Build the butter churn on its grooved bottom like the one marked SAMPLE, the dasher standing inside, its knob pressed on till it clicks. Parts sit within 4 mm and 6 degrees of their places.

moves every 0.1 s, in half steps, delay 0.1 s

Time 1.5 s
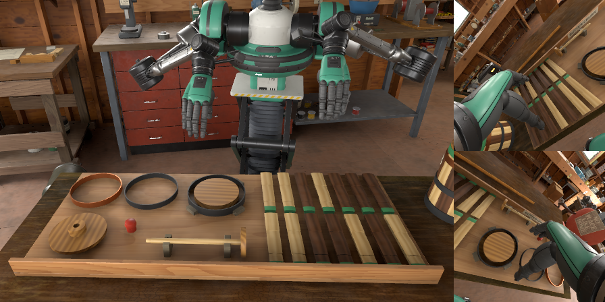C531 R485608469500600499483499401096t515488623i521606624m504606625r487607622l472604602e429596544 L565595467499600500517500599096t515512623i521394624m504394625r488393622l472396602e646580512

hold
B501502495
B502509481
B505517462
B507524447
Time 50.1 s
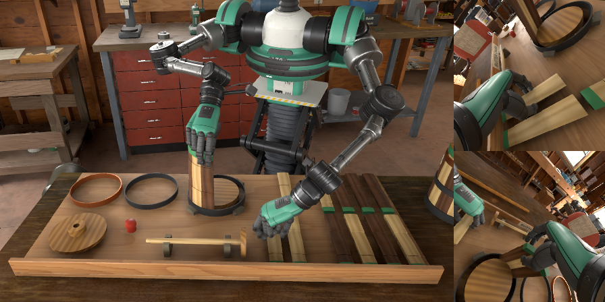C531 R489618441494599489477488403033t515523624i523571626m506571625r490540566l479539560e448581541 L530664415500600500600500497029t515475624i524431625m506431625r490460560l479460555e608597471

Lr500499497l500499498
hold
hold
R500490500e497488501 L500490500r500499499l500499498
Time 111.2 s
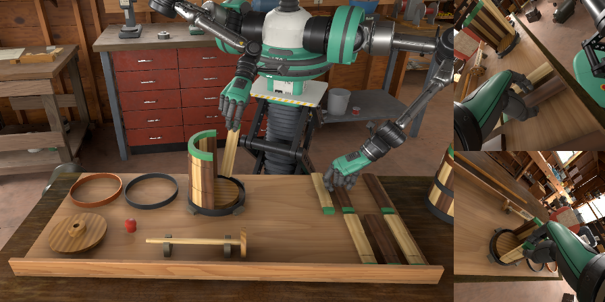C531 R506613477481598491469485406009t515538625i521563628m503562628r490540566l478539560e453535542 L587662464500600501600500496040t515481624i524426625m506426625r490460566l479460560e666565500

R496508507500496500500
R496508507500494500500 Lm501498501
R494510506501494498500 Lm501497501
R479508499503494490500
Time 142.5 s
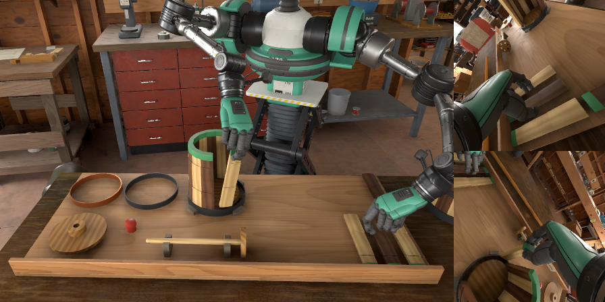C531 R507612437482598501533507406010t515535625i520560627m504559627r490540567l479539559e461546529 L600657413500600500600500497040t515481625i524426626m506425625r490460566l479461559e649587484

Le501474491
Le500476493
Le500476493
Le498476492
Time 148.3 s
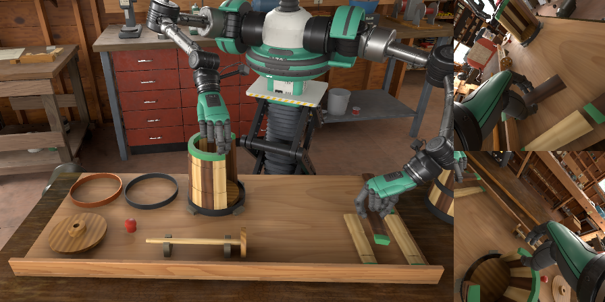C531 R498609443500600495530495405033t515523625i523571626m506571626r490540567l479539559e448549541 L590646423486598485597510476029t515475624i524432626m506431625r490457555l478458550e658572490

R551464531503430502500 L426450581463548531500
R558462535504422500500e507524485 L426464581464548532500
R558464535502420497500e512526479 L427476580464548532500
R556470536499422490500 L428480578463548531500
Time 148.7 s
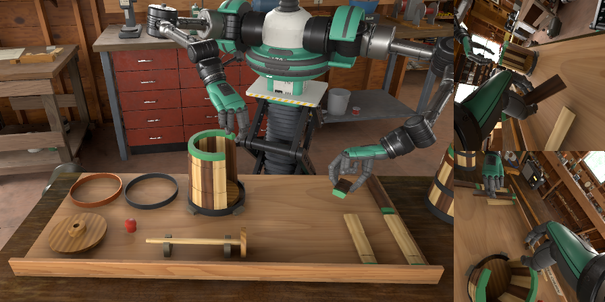C531 R508602449501600498572498430033t515523625i523571626m506571626r490540567l479539559e449553538 L574636438459586469580518443029t515475624i524432625m506431625r490457555l478458550e662569496

R549480534497426482500 L428482578463548531500
R546490532496428472500 L426484577463548531500
R544494531496428465500 L426484572463548531500
R544496531495428462500e535552465 L427484571464548530500
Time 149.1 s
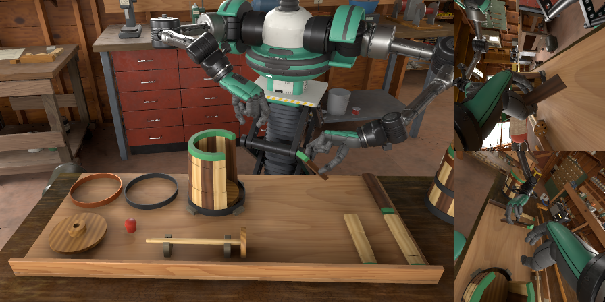C531 R519598456516599500596485476033t515523625i523571626m506571626r490540567l479539559e452565534 L558632454431565468552513415029t515475624i524432626m506431625r490457555l478458550e662571494

R542500527496436465500 L440488562468540525500
R538506523496446472500 L456490546477530519500
R531510518496462479500 L475492527488518512500e488504486
R519510511497478489500 L487496513494510506500
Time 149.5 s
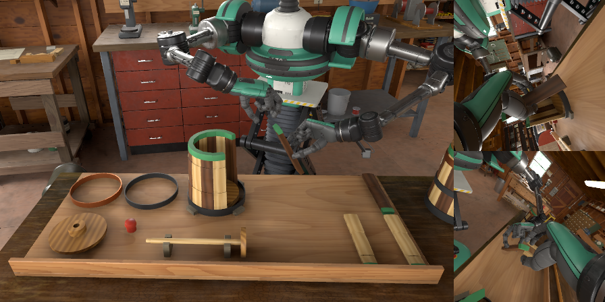C531 R527598462535593507592464514033t515523625i523571626m506571626r490540567l479539559e459571528 L547629465416548476529502404029t515475624i524432626m506431625r490457555l478458550e659574492

R509508505
R503506502500498500500
hold
hold
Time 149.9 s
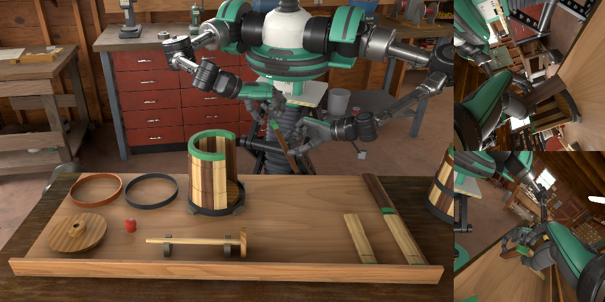C531 R530600463539592510588460523033t515523625i523571626m506571626r490540567l479539559e462574526 L545629467413545478525500403029t515475624i524432626m506431625r490457555l478458550e658574490

hold
R507508504t500504499i500498499m500498499r500500499
R512518507499500502500t501508498i500496499m500496498r500500498l500500499
R515526509498500503500t500503500i500499500m500499500r500500499l500500501 Li498513497m500510497
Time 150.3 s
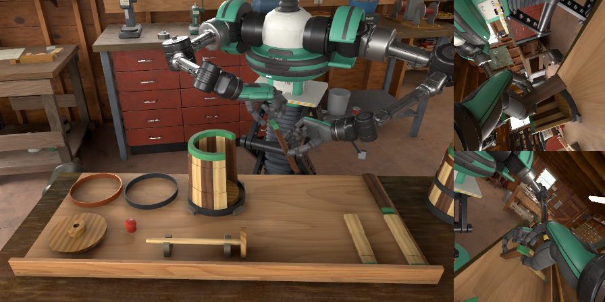C531 R531601464539592510589460524027t515527624i523569625m506569625r490540566l479539559e461574527 L545629466414545478525500403029t515475624i524432626m506431625r490457555l478458550e658574490

R515528507t501506499i500497500m500497500r500501499l500500499
R513526505t501511497i499495499m500495499r500500497l500500497
R510522503t500497500i500500501m500499500r500500501l500500501
R506512501i500502501m500502501l500500502
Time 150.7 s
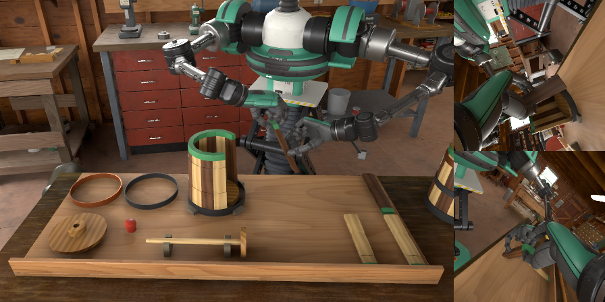C531 R533607465538592509589461524016t516534622i523565625m506565624r490540564l479539558e461577527 L545629466414545478525500403029t515475624i524432626m506431625r490457555l478458550e658574490

Rr500500502l500500502
hold
Rt500499501
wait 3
R499498502
hold
hold
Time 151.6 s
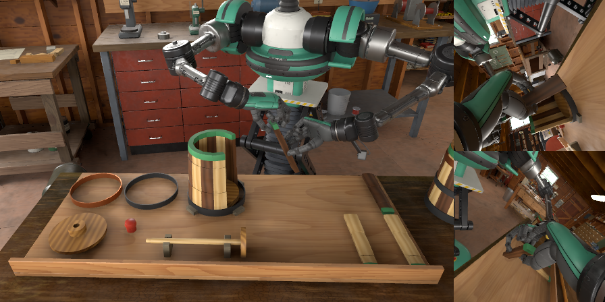C531 R534607465538592509589461524027t515526625i523568626m506568625r490540566l478539560e461577527 L545629466414545478525500403029t515475624i524432626m506431625r490457555l478458550e658574490

hold
Rt500509500i498496500m498495501
hold
Rt501510500i499496500m498495501
Ri500496500m499494500
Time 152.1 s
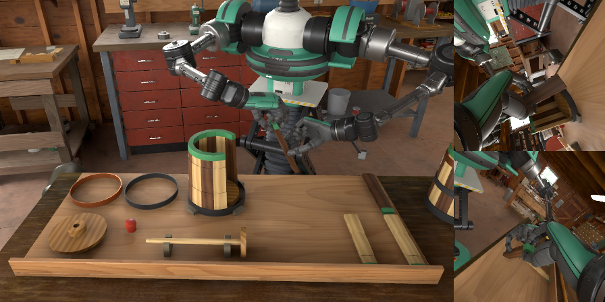C531 R534607465538592509589461524014t515535625i521564626m504563627r490540566l478539560e461577527 L545629466414545478525500403029t515475624i524432626m506431625r490457555l478458550e658574490

Ri500496500m500494499
Rt500505499i500496500m500493498
Rt500507498i499496500m501493498
Ri499496500
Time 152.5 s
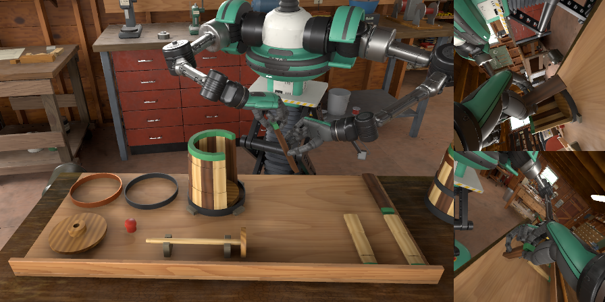C531 R534607465538592509589461524010t516535625i521560626m504560627r490540566l478539560e461577527 L545629466414545478525500403029t515475624i524432626m506431625r490457555l478458550e658574490

Rt499508498i499496500
Rt499510497i500494499
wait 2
Lt502488497i499507498m500505498
Lt500501500i500501500m500501500
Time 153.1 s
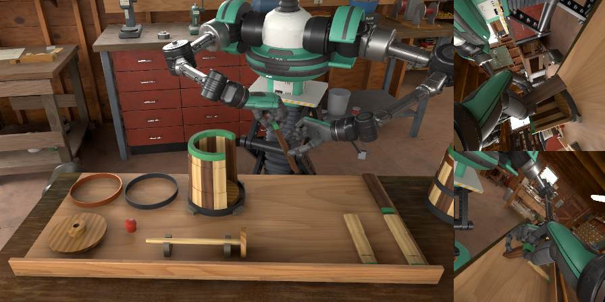C531 R534607465538592509589461524010t515535625i521559627m504559627r490540566l478539560e461577527 L545629466414545478525500403029t515475624i524432626m506431625r490457555l478458550e658574490

Li500499500m500499500
Lt500501500i500498500m500498500
Lt500501500i500497500m500497500
Lt500502500i500497500m500497500
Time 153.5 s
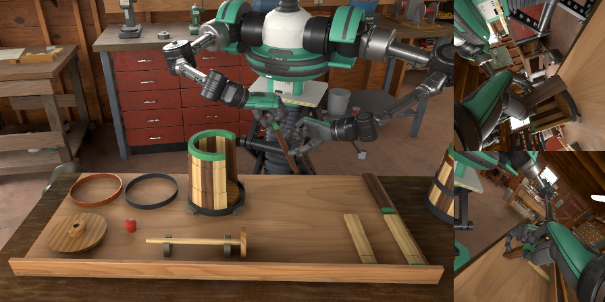C531 R534607465538592509589461524010t515535625i521559627m504560627r490540566l478539560e461577527 L545629466414545478525500403034t515478624i524429626m506429625r490457555l478458550e658574490

Lt500504500i500496500m500496500r500502504l500502503
Lt500502500m500498500r500501503l500501503
Lr500502506l501502506
Ll501501503
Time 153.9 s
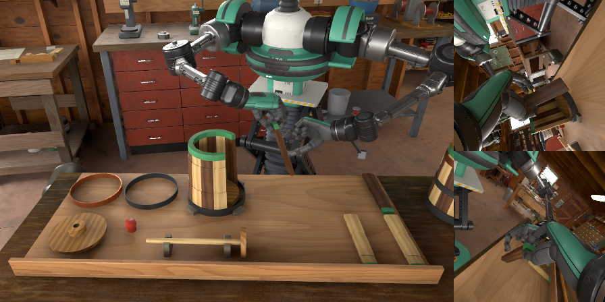C531 R534607465538592509589461524010t515535625i521559627m504560627r490540566l478539560e461577527 L545629466414545478525500403040t515481624i524425626m506426626r490458559l478459553e658574490

R495498497500502504500e497486501 L509496496504496498500l500500502
R483500490498508511500 L527490490508490495500i500501500r500500502l500500502
R469500482497520521500 L549486480513482489500r500500502
R461502476498538531500 L567488466523472481500r500500502
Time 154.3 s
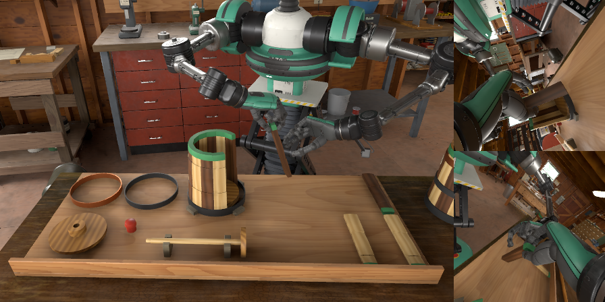C531 R530608463531595506593469518010t515535625i521559627m504560627r490540566l478539560e460574528 L550627464417550475531504405040t515480624i524426626m506426626r490459563l478460557e661571494

R458502473499554537500 L570498449531462476500r500500502l500500501
R457502470500564535500e461448530 L561516434535456472500r500500502l500500501
R454504468499570529500e466444529 L548530424537454469500
R446508461498572527500e475444527 L541534420537452469500
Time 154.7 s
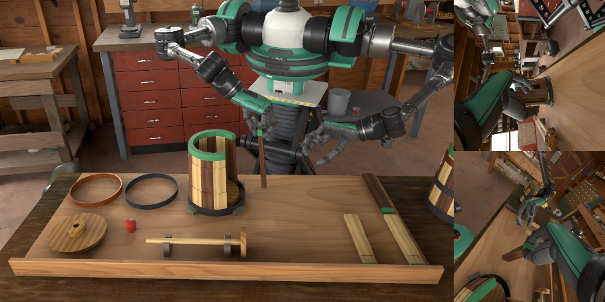C531 R521609456507600497597492477010t515535625i521559627m504560627r490540566l478539560e452564533 L564631451437571468559516421040t515480624i524426626m506426626r490459566l478460559e664569497

R452510455495566525500 L540536417537450469500l501501501
R470512456495556520500 L541538420538450467500
R494510459494544517500 L542538418538452467500
R515508463496534514500 L543538416537452469500
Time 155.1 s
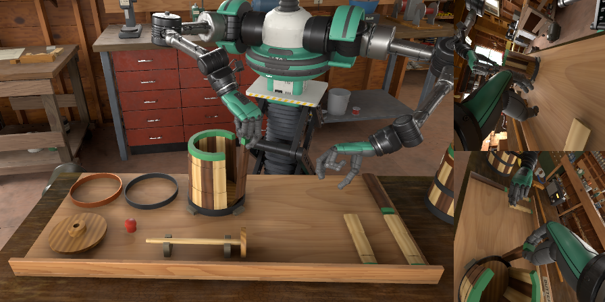C531 R513611447491599494580504440010t515535625i521559627m504560627r490540566l478539560e453555534 L573639435466590473585518451040t515480624i524426626m506426626r490459566l479461560e660571492

R525506470496524511500 L542538414537450469500
R521504480496516507500 L541540415538450467500
R512502488498510503500 L536542424534456471500e446512449
R503502495499506502500 L528546438528464477500
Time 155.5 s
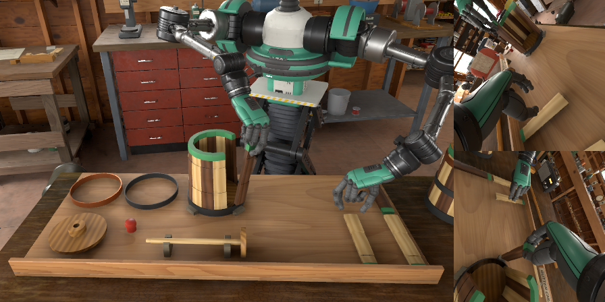C531 R517612443484599494571507430010t515535625i521559627m504560627r490540566l478539560e458552530 L582647420490599489598508482040t515480624i524426626m506426626r490459566l479461560e653574485

L520544458516476484500
L510538483508488491500
R502498501 L503524495
L500512500
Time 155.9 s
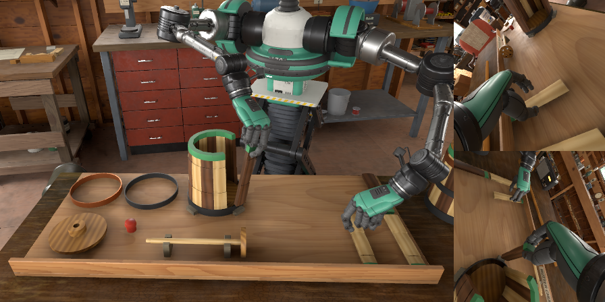C531 R517613442484598494570507429010t515535625i521559627m504560627r490540566l478539560e459552530 L586656413500600500600500498040t515480624i524426626m506426626r490459566l479461560e644577478

hold
hold
hold
R489500514502500501500e492488509 L500510500
R479500527 L498520499
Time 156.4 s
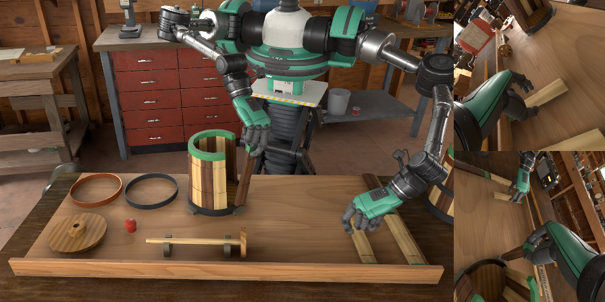C531 R517613442484598494570507429010t515535625i521559627m504560627r490540566l478539560e458551530 L586657413500600499600500497040t515480624i524426626m506426626r490459566l479461560e644578478

R479500527 L497526501
R486504520 L497526501
R493506508502502501500 L499522502
R497506498502506501500 L500518500
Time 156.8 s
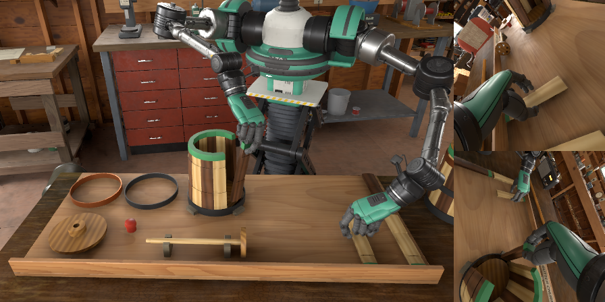C531 R513613447483598494570507429010t515535625i521559627m504560627r490540566l478539560e455550533 L586661413500600499600500497040t515480624i524426626m506426626r490459566l479461560e643579478

R500506496500506500500
R500506496500506500500 L500502500
R500510493500506500500 Li499499499
R498510492501506498500
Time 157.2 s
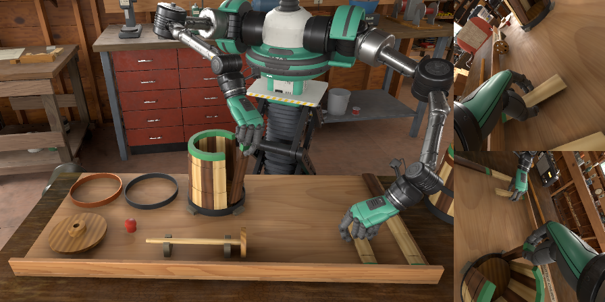C531 R513615446483598495567508426010t515535625i521559627m504560627r490540566l478539560e456550532 L586664413500600499600500497040t515481624i524426626m506426626r490459566l479461560e642580477

R481508493499506490500
R463506496498508480500
R447506499498508473500 Lt500501500
R451510501499508474500
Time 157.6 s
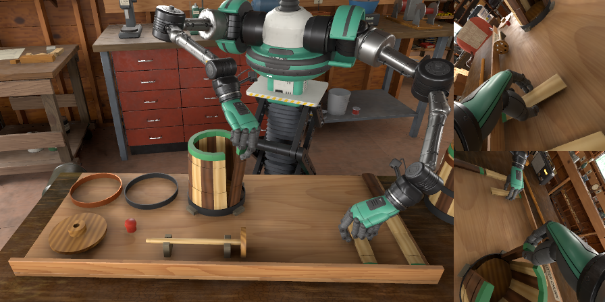C531 R510617445489599496564503423010t515535625i521559627m504560627r490540566l478539560e453553534 L586664413500600499600500497040t515480624i523425625m506425626r490459566l479461560e642580477

R464512502500506481500
R483512501499502490500
R495508501
hold
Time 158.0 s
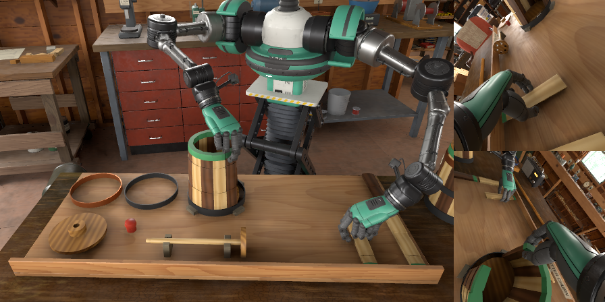C531 R503619445503600495561494421010t515535625i521559627m504560627r490540566l478539560e447560540 L586664413500600499600500497040t515481624i523425625m506426625r490459566l479461560e642580477

hold
Rt499502499i500497499m500497499 Lt500496501i500503501m500505500
Rt501500500i500500501m500499500 Lt500496500
Rt500499500i500501500m500501500 Lt500495500i500504500m500505500
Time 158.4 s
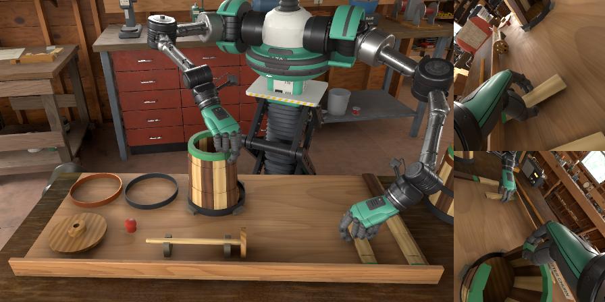C531 R503619445504600495561494421011t515534625i522559627m504560627r490540566l478539560e447560540 L586664413500600499600500497038t515480625i523427626m506428626r490459566l479461560e642580477

Rt500499500i499502500m500502500 Lt500494500i500506500m500505500
Rt500498500i499504500m500503500 Lm500505500
Rt500498500i500509501m500503500 Lt500497500i500505500m500501500
Rt500494499i501512498m500507499 Lt500496499i500502499m500502499
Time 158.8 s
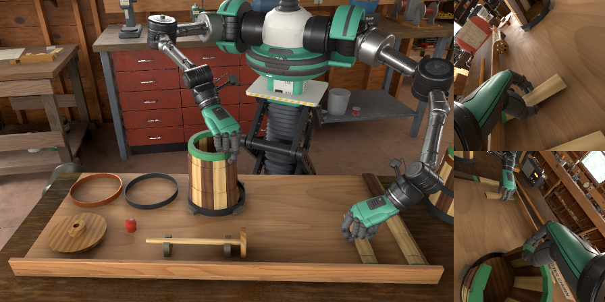C531 R503619445503600495561494421014t515532626i521559628m504562627r490540566l478539560e447560540 L586663413501600499600499497032t515479625i523432626m506432626r490459566l479461560e642580477

Rt500491499i502512497m501509498 Lt501487497i500505499m500506498r500500499l500500499
Rt500493499i502510498m502506498 Lt502478494i499508497m499510496r500500497l500500497
Ri502503499 Lt502473492i499511497m499511496l501500497
Lr500500497l501499497
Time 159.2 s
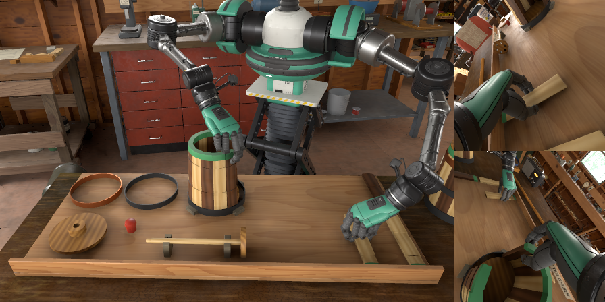C531 R503619445503600495561494421033t515523624i523573626m506570625r490540566l478539560e447560540 L586664413501600499600499497029t515477625i523434625m506434625r490460564l479461558e642580477

Lr500500497l501499497
hold
Lm500511496r500500497l500500498
hold
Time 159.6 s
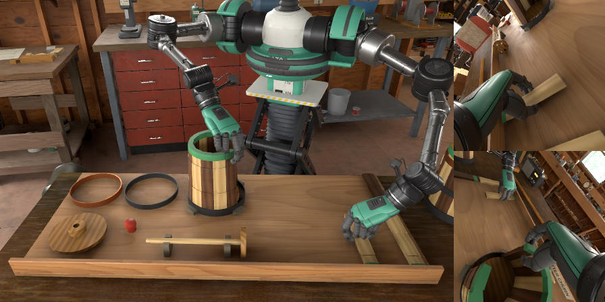C531 R503619445503600495561494421033t515523624i523571626m506571625r490540566l478539560e447560540 L586664413501600499600499497028t515477624i524433625m506434625r490460561l479460554e642580477

Lr500499497l500500498
R500490500 L497494501
R500474500e500486500 L497478501
R500462500e500476504 L494456510495506504500i498511497r499499498l500499499
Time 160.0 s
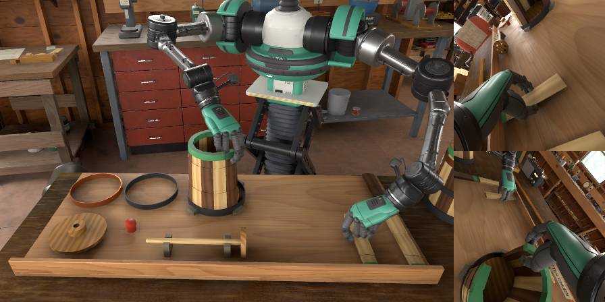C531 R503617445504600495561494421033t515523624i523571626m506571625r490540566l478539560e447559540 L586662413500600499600500497028t515476624i524433625m507433625r490459558l479460552e643580478

R499458502 L485434526489514510500
R506458506500492500500 L472424546481526516500
R520468514502478501500 L461426565472536523500t502476493r500499499l500499499
R537466524502458504500 L452434576466544529500
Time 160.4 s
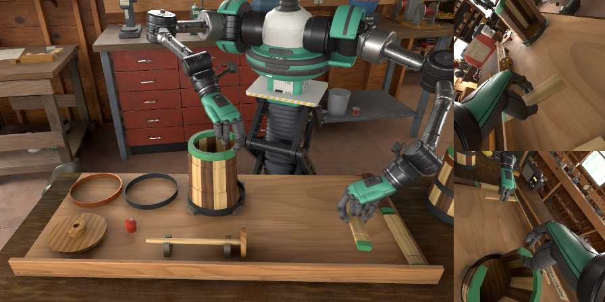C531 R503610446503600495564494423033t515523624i523571626m506571625r490540566l478539560e447556540 L581650419492599490599506484028t515476624i523433625m507434625r490458556l478459551e649576482

R555456533504436505500 L447440580463548531500
R564450541503422499500e528506468 L447450580463548531500
R565456544500420488500 L448462579463548531500
R559468542498422476500 L448474579464548532500
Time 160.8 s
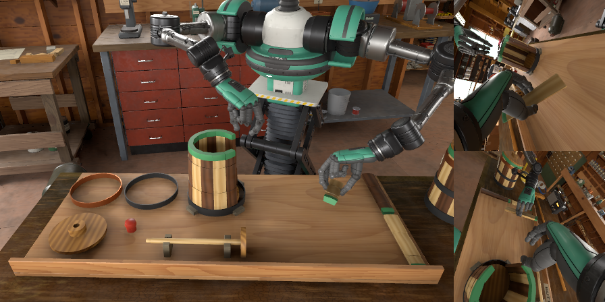C531 R514601453504600499591496459033t515523624i523571626m506571625r490540566l478539560e450558536 L570638434466589472585517450028t515476624i523433625m507434625r490457556l478458551e658572490

R553482541498426461500 L447482578464548532500
R547494535499432455500 L445484577464548530500
R541502529498442457500 L446484575463548531500
R533508522499456467500e533536476 L449484574463548531500
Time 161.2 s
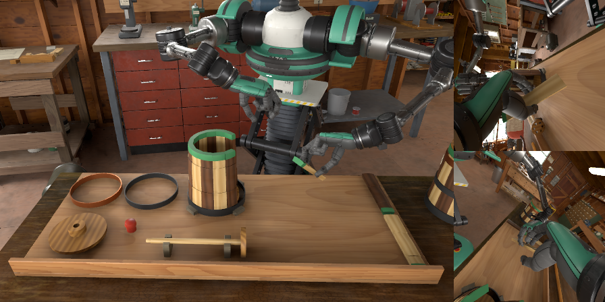C531 R527598462532595506594468513033t515523624i523571626m506571625r490540566l478539560e458570529 L556633452434568467555514418028t515476624i523433625m507434625r490457556l478458551e661572493

R522510513500476481500e521518485 L450484572465546531500
R512510507501490494500 L454486561468540525500
R505506503 L466488545477530519500
L479494527487518511500e493504491
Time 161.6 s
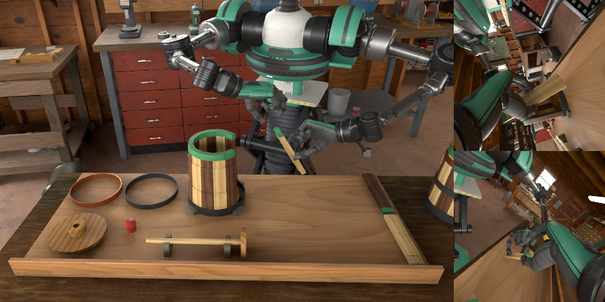C531 R530599464539591510588460523033t515523624i523571626m506571625r490540566l478539560e461573527 L546629465416548476529502404028t515476624i523433625m507434625r490457556l478458551e659574491

R500502500500500500500 L491496511494508506500e493496491
L498498503e498496496
L502500501500502500500
hold
